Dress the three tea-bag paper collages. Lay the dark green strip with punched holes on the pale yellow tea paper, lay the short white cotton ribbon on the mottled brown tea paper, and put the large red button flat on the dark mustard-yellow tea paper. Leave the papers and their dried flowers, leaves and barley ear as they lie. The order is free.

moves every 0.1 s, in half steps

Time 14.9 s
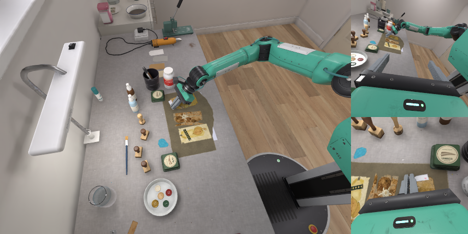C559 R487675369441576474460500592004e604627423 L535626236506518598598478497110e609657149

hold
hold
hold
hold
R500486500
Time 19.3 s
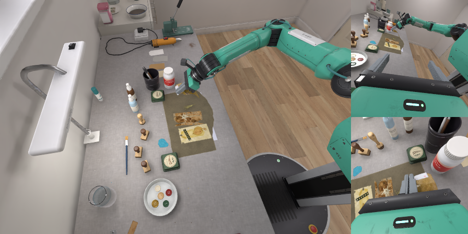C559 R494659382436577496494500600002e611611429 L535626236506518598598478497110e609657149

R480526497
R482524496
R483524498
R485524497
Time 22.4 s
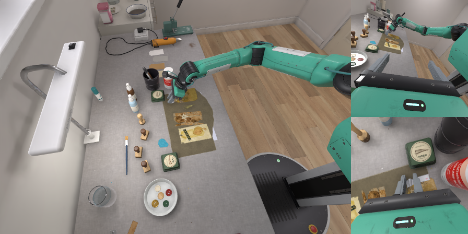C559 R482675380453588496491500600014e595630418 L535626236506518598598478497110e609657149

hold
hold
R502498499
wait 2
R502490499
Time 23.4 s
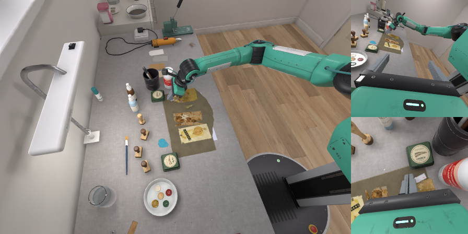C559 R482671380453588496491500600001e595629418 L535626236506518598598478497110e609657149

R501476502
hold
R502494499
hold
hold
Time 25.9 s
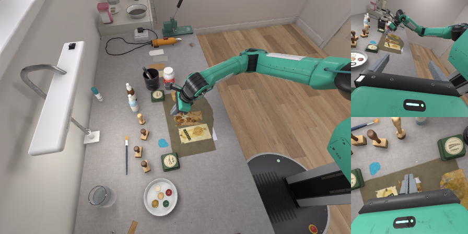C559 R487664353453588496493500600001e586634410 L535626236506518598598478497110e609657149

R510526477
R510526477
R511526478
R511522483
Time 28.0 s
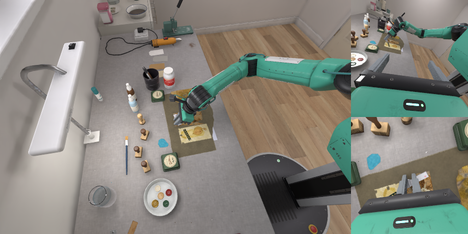C559 R491675346453588496493500600014e587639408 L535626236506518598598478497110e609657149

hold
hold
hold
R503478505
R501458515
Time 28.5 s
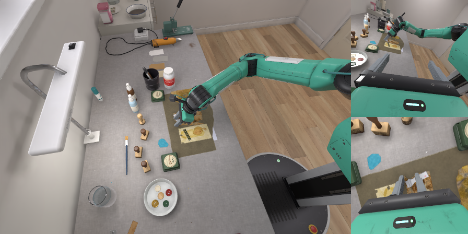C559 R491673346453588496493500600030e587639409 L535626236506518598598478497110e609657149

R500454543500498504500
R499464571499494507500
R500478590499494507500
R499490598499496507506
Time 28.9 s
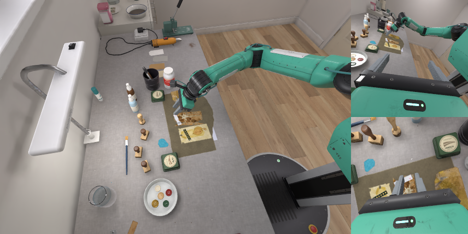C559 R491666360450586495490500599030e594630417 L535626236507518598598478497110e609657149

R498500591499494507500
R497504585499494507500
R499510564499496507500
R501512540501498506500
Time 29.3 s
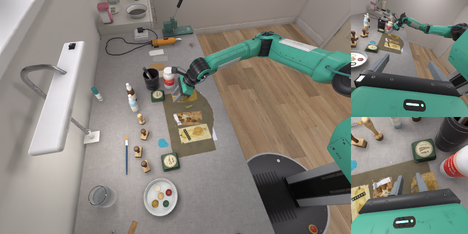C559 R490667379445583492486501599036e604621424 L535626236506518598598478498110e609657149

R501510520
hold
hold
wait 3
R503496496
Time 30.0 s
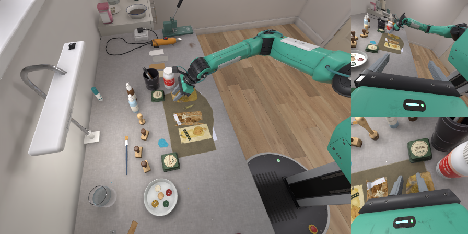C559 R490669381445583492486500599036e605620425 L535626236507518598598478497110e609657149

hold
hold
R502498499
hold
R502498499501500497464
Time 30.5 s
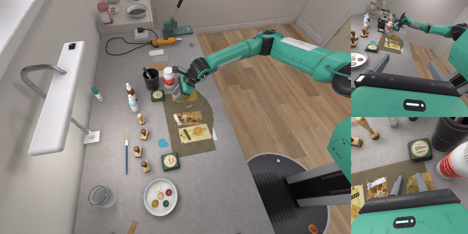C559 R490669381445583492486500599036e605621425 L535626236506518598598478497110e609657149

R502502499502500487500
R501506497503500476500
R501508497503500471500
R503506496503500471500
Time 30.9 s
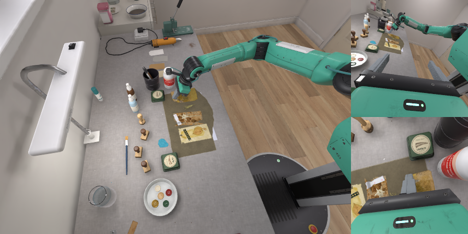C559 R489671381460592494485500599000e599624421 L535626236506518598598478498110e609657149

R503506496504500469500
R503504496503500471500
R503502496502502483500
hold
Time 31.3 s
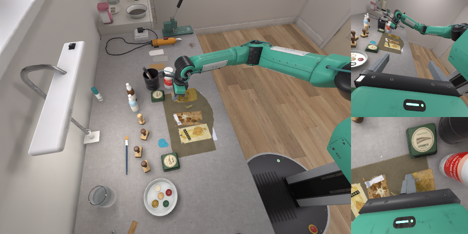C559 R489672380476597496486500599000e590627416 L535626236507518598598478497110e609657149

hold
hold
hold
R502502499
R503506501
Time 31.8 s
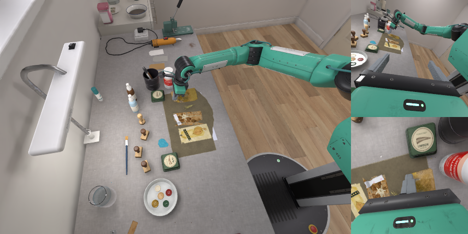C559 R489672380476597497486500599000e590628416 L535626236506518598598478497110e609657149

R503508501
R502508499
R502508499
R502508499
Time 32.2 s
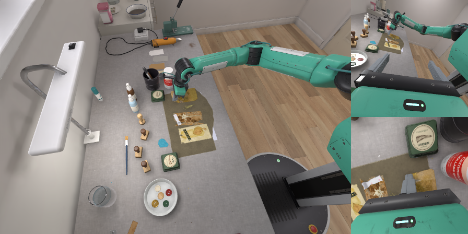C559 R489675381476597496486500599000e590628416 L535626236506518598598478497110e609657149

R502504499
R502502499
hold
R504500498
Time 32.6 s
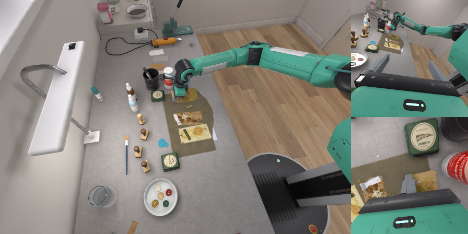C559 R489676381476597496486500599000e590629416 L535626236506518598598478497110e609657149

hold
R502500499
hold
R502498499
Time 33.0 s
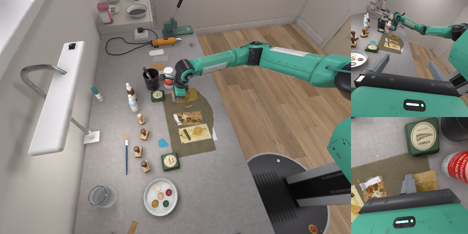C559 R490676381476597496486500599000e591629416 L535626236506518598598478497110e609657149

hold
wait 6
R502496499
R502490499
R502482499
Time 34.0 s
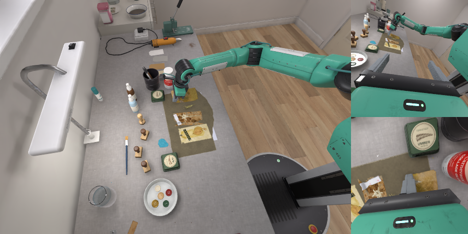C559 R490676381476597496486500599000e590628416 L535626236506518598598478497110e609657149

R502470499
R502466499
R502478499
R502492499
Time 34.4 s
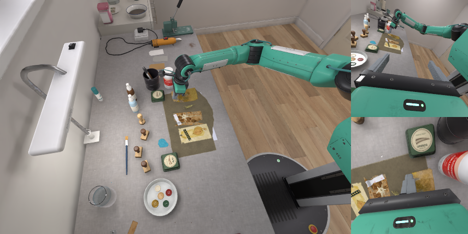C559 R490670381476597496486500599000e590627416 L535626236506518598598478497110e609657149

hold
hold
R519496490498494510528
R538496482495488521500
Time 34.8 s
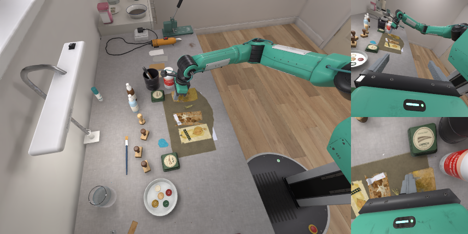C559 R492670379471596495483500599010e592626418 L535626236507518598598478497110e609657149

R550494478494484528500
R552492475493482531500
R553494472492482531500
R551494473492484531500
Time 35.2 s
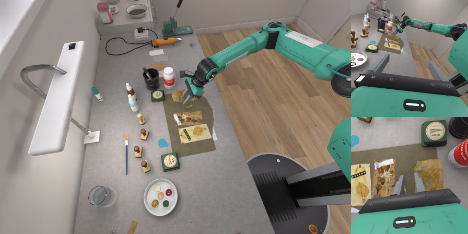C559 R504670374451586484471501596028e609614428 L535626236506518598598478497110e609657149

R546494476493486526500
R539494480494486519500
R523496488497492511500
hold
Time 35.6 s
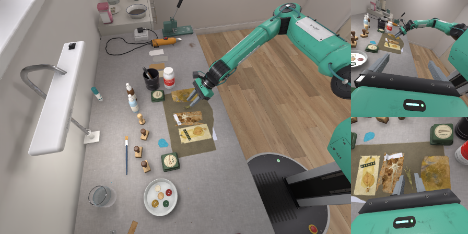C559 R510669371443579478464500593028e616597432 L535626236506518598598478497110e609657149

hold
hold
R502496499
hold
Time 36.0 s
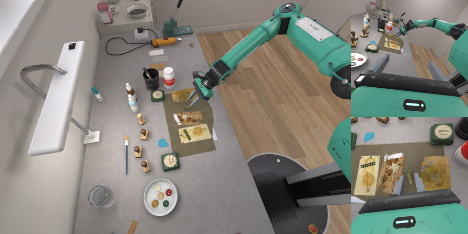C559 R510669371443579478464500593028e616597432 L535626236507518598598478497110e609657149

R501502497502494499497
R500512496502482495496
R501516493503478492500
R501514493502482495500
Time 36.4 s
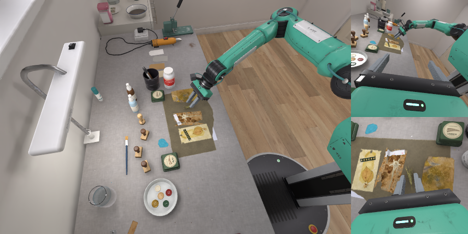C559 R510672370448581473454500589024e616601432 L535626236506518598598478497110e609657149

R502510495501488497500
R502510499
R503508501
R502506499
